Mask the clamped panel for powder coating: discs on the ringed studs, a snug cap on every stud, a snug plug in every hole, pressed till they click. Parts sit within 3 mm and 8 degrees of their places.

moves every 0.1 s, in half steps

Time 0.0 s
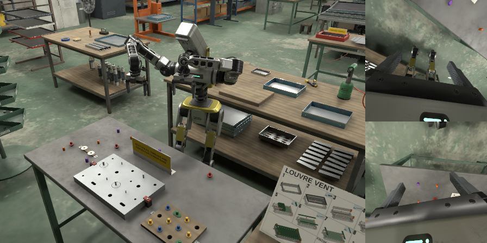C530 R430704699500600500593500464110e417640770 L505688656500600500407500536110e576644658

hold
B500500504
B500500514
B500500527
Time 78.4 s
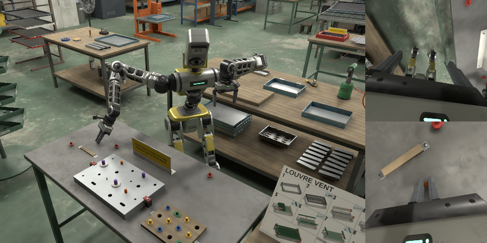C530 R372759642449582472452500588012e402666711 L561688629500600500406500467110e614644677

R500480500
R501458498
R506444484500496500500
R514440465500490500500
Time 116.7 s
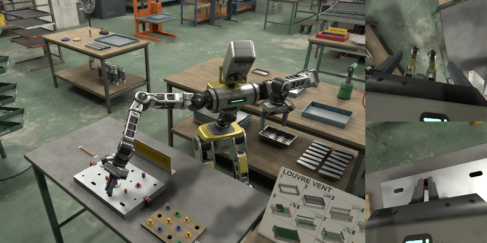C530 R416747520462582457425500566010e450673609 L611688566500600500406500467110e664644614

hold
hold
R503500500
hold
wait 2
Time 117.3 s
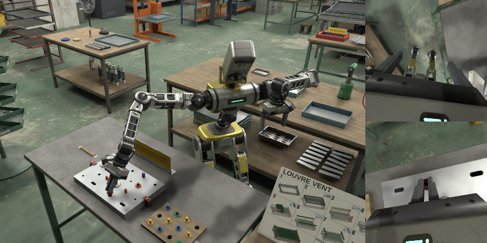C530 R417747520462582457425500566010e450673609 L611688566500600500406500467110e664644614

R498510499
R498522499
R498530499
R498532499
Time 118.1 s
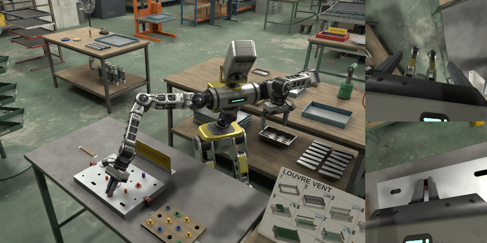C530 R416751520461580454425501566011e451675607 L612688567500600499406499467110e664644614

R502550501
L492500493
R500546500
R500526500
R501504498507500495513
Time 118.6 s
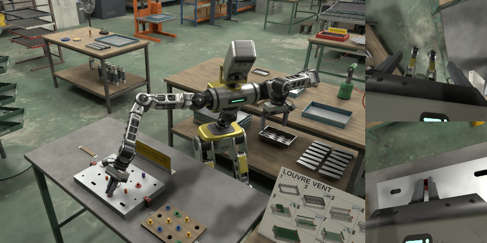C530 R416751520461580454425501566010e450675607 L612688567500600500406500466110e664644614

R501500498
hold
R500496500500500500500
R500494500
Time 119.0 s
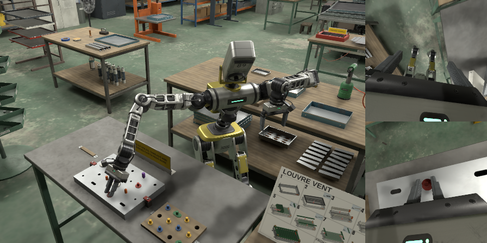C530 R416751519462582457425500566023e450675607 L611688566500600500406500467110e664644614

R500480500
R504462498500500500510
R522454484499498502500
R544456467497494503500
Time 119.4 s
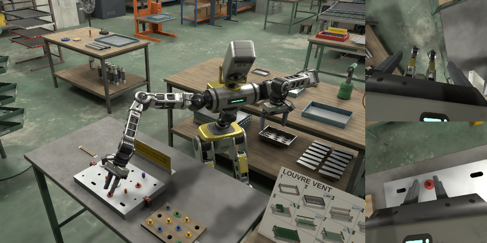C530 R418744518462581456424500565033e450673608 L611688566500600500406500467110e664644614

R566466448496490505500
R579478439495490503500
R586488434495490503500
R587492433495490503500
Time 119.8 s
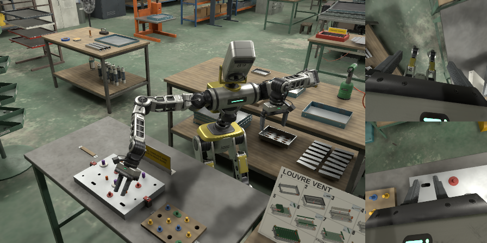C530 R434738506463579451420500560033e451678603 L611688566500600500406500467110e664644614

R586494431495490503500
R586498434495490503500
R587500433495490503500
R587502433493490505500e539548439
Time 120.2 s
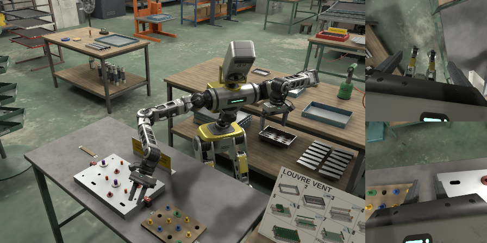C530 R453738491465576445415500553033e457691592 L611688566500600500406500467110e664644614

R587504433493490505500
R586504434495490503500
R586510434495490503500
R586512434493490502500
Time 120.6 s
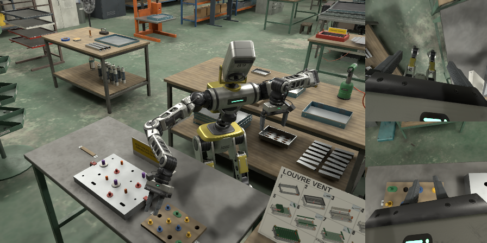C530 R470738478467573440412500548033e468700578 L611688566500600500406500467110e664644614

R586514434493490502500
R585516436495490503500
R582524439495490503500
R575530443493492502500
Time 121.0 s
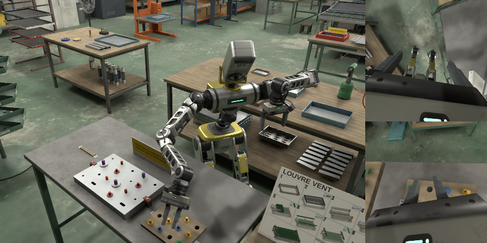C530 R491743462471570434408500540033e484705567 L611688566500600500406500467110e664644614

R556540456493492502500
R538546472496494502500
R517550486497496500500
R505548497
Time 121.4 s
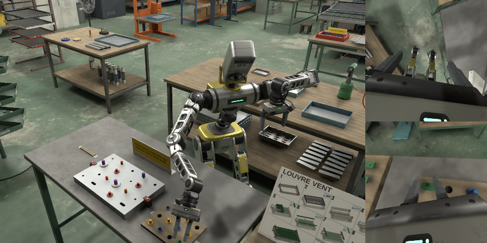C530 R500752455473567431407500536033e495709563 L611688566500600500406500467110e664644614

R497530500
R500510500
hold
hold
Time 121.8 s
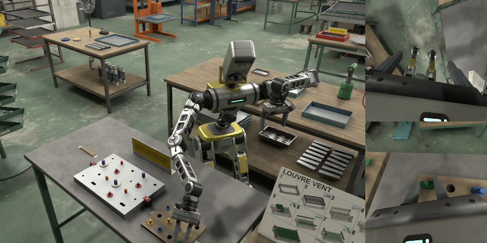C530 R500756455474567430407500536033e496710563 L611688566500600500406500467110e664644614

R499500502500500500466
hold
hold
hold
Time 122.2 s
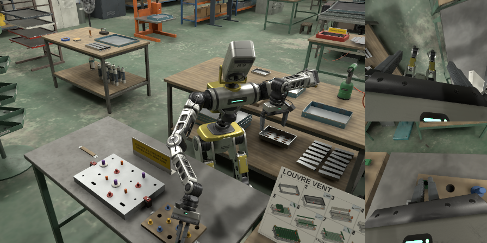C530 R500756456474567430407500536010e496710563 L611688566500600500406500467110e664644614

R500496500
R500478500
R497458500
R485448511
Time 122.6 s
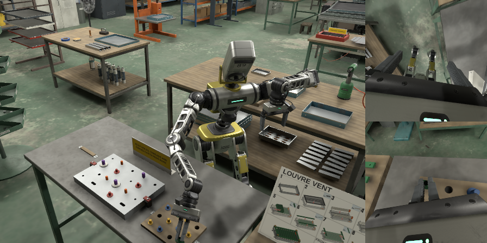C530 R500750456474567430407501536010e494709563 L611688566500600500406500467110e664644614

R466446524
R445456540
R430468553
R423476558
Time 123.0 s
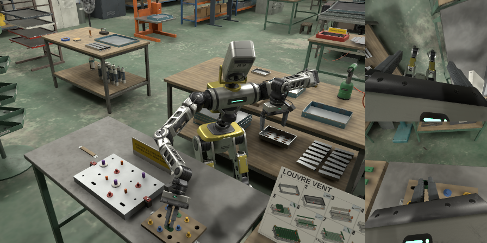C530 R489742464473567430407500536010e480705570 L611688566500600500406500467110e664644614

R421482558
R419488560
R421494561
R421496561
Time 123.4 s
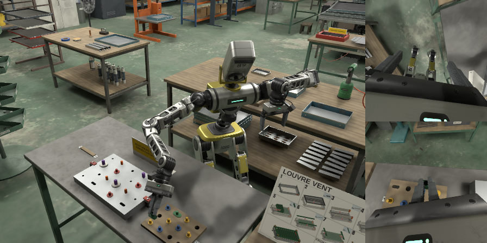C530 R470739479474567430407501536010e463699584 L611688566500600500406500467110e664644614

R419496560
R419500560
R419504560
R419506560
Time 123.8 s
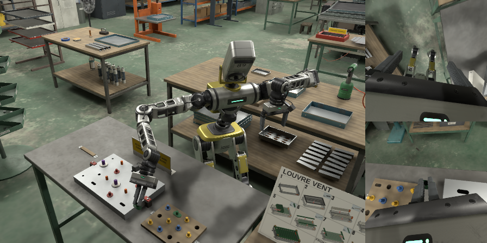C530 R452739492474567430407501536010e454686597 L611688566500600500406500467110e664644614

R422510560
R429516555
R437522549
R450530536
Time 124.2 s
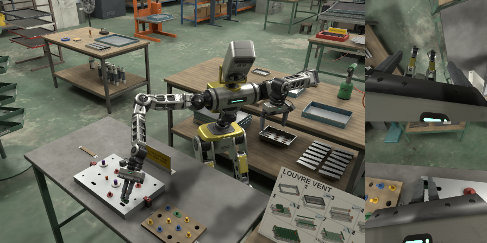C530 R439742502474567430407501536010e451674606 L611688566500600500406500467110e664644614

R466534524
R485522511
hold
hold
R500500500
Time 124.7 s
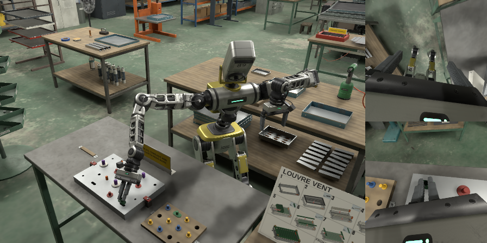C530 R434746505474567430407500536010e451674606 L611688566500600500406500467110e664644614

R500504500
R500512500
R501520498
R501528498
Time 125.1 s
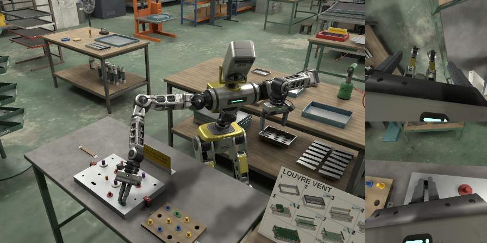C530 R434749505474567430407500536010e451675605 L611688566500600500406500467110e664644614

R498532499
R500536500
R500550500503500500500
R500554500
